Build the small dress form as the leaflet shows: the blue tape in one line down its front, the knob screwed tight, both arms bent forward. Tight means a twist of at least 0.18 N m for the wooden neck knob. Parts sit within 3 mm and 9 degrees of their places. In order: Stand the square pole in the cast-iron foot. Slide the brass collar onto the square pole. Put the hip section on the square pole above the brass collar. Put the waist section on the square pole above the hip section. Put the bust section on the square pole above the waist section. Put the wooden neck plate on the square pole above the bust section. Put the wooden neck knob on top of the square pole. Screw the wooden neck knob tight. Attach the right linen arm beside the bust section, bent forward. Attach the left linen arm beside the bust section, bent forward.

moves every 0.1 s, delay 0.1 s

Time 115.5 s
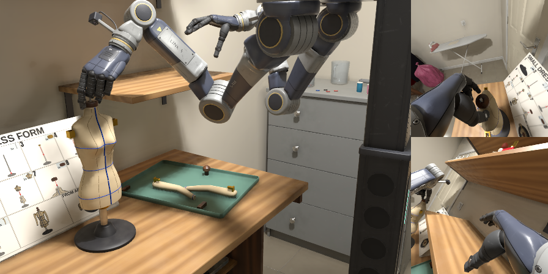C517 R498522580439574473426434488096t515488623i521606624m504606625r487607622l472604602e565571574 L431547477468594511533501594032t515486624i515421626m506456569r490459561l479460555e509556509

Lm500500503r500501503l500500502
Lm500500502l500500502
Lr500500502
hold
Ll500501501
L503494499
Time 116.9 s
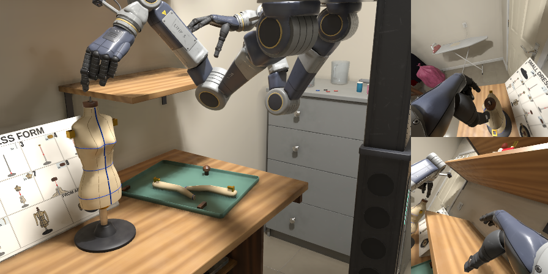C517 R498522580439574473426434488096t515488623i521606624m504606625r487607622l472604602e565571574 L435536476468594511533501594034t515487624i515420626m506456574r490459566l478461559e507548514

Lt500501500i500498500m500500501
Lt500506501i502492501m499499512
Lt500515501i505484501m498490532
Lt500521499i507479499m499461547
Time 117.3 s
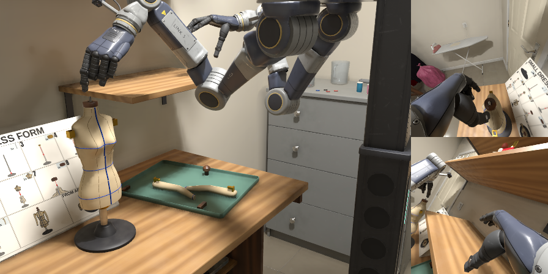C517 R498522580439574473426434488096t515488623i521606624m504606625r487607622l472604602e565571574 L435536476468594511533501594039t515490625i516415626m506457581r490459566l478461559e507548514

Lt500519498i506486498m501441538
Li505490498m502454520
Lm502470503
hold
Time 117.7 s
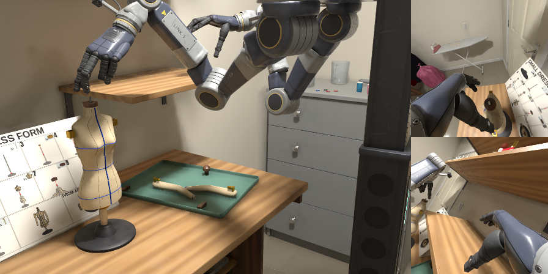C517 R498522580439574473426434488096t515488623i521606624m504606625r487607622l472604602e565571574 L434536476468594511533501594096t515511623i523396625m506402626r490459566l478461559e507548514

Li500499500
L503499501498501501500t500492501i500512501m500511500
L504499503495502503500t500489501i500515501m500512500
L507499505491504505500t500485501i500513500m500512500
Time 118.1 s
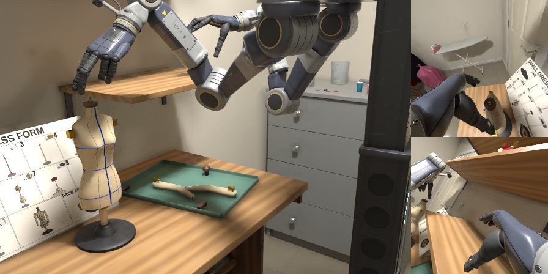C517 R498522580439574473426434488096t515488623i521606624m504606625r487607622l472604602e565571574 L435536477467594509534503594092t515508624i524401626m507400626r490459566l478461559e508550514

L509500507488506507500t500488500i500510500m500512500
L511501508486508508500t500488500i500512500m500512500
L512503508486510507500t500487500i500512500m500512500
L513506508486511506500t500496500i500501500m500500499
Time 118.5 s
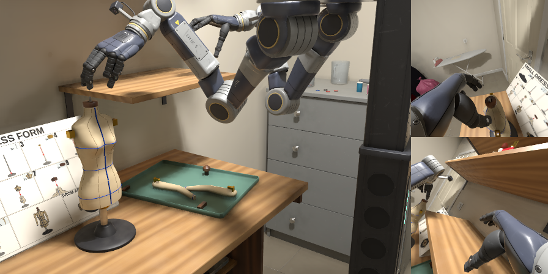C517 R498522580439574473426434488096t515488623i521606624m504606625r487607622l472604602e565571574 L438536480458591495542525587061t515492624i524417626m506416625r490459566l478461559e518562509

L514509508487512506500t500492500i500501500m500502500r500500499l501500499
L515512508488512506500t500497500i500502500m500504500r499500500l501500500
L516514508488513505500m500505500
L518517508489514503500i500501500m500501500
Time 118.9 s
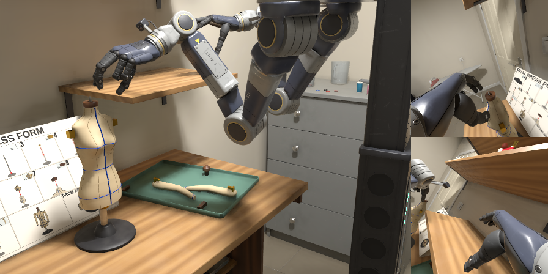C517 R498522580439574473426434488096t515488623i521606624m504606625r487607622l472604602e565571574 L444541483449585486554545571049t515485624i524421625m506420625r490460566l479461559e531574496

L519519509490515502500t500494500i500503500m500502500r500500499
L521522510491516501500t500501500i500501500m499500500r501500500
L523525512491516500500t500496500i500503500m500503500
L524527514492517500500t500502500i500499500m500501500
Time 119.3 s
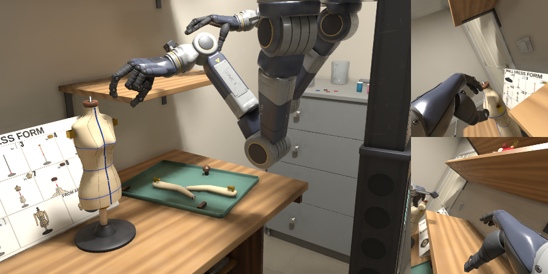C517 R498522580439574473426434488096t515488623i521606624m504606625r487607622l472604602e565571574 L452550488443581486567556549045t515482624i524423625m506422625r490460566l479461559e542583474

L525530516493517499500i500499500
L527532518494517498500i500499500r499500500
L528534522495517496500
L529535525496516494500
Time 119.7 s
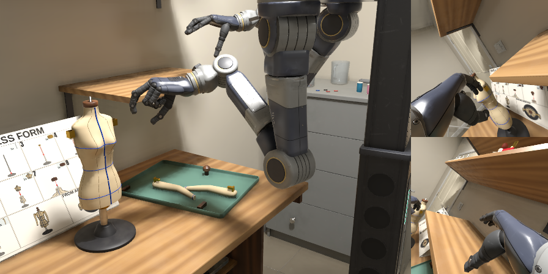C517 R498522580439574473426434488096t515488623i521606624m504606625r487607622l472604602e565571574 L463563497442581492578558523046t515483624i524422625m506423625r490460566l479461559e548583450

L529534527497515493500
L528533529498514491500
L526533531499512489500
L525531532499511489500
